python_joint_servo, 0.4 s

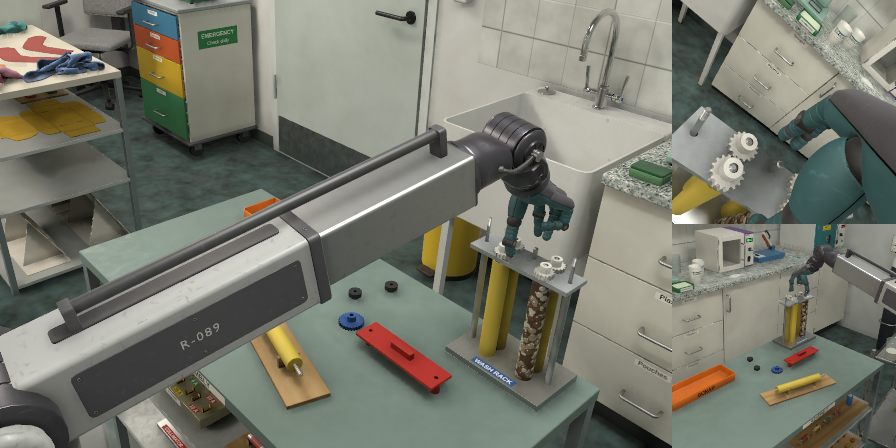R joints -9 101 217 5 -65 -8, 826 157 266, -1 0 -100, 96 28 -1, 72, tips 15 4 122, 23 91 123, 7 91 122, -9 31 79, -19 32 71. Torso joints 686. Base. Camera 147 -568 818, 37 79 -49, 91 -41 2
arm.servo_j([-0.162, 1.760, 0.217, 0.082, -1.132, -0.131])
arm.gripper.move(0.072)
arm.move_thumb(0.015, 0.004, 0.122)
arm.move_index(0.023, 0.091, 0.123)
arm.move_middle(0.007, 0.091, 0.122)
arm.move_ring(-0.009, 0.031, 0.079)
arm.move_little(-0.019, 0.032, 0.071)
torso.move(0.686)
base.move(0.000, 0.000, 0.000)

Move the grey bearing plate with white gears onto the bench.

arm.servo_j([-0.160, 1.741, 0.218, 0.083, -1.101, -0.126])
arm.move_index(0.023, 0.091, 0.122)
arm.move_middle(0.007, 0.090, 0.122)
arm.move_ring(-0.009, 0.031, 0.078)
arm.move_little(-0.018, 0.033, 0.071)
